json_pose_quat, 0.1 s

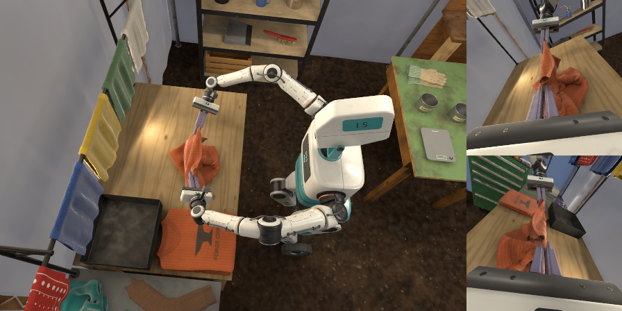R 651 -166 967, 25 86 -44, 94 -10 33, 5. L 647 57 959, 25 -86 -45, -94 -11 -33, 5. Base. Camera 495 628 2304, -2 -46 -89, -100 -6 6
{"right": {"position": [0.651, -0.166, 0.967], "rotation": [0.233, -0.572, -0.628, -0.472], "gripper": 0.005}, "left": {"position": [0.647, 0.057, 0.959], "rotation": [0.231, 0.575, -0.627, 0.472], "gripper": 0.005}, "base": [0.000, 0.000, 0.000]}

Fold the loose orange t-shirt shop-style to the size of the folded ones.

{"right": {"position": [0.639, -0.177, 0.939], "rotation": [0.252, -0.595, -0.615, -0.452], "gripper": 0.000}, "left": {"position": [0.636, 0.047, 0.934], "rotation": [0.253, 0.595, -0.615, 0.452], "gripper": 0.007}}
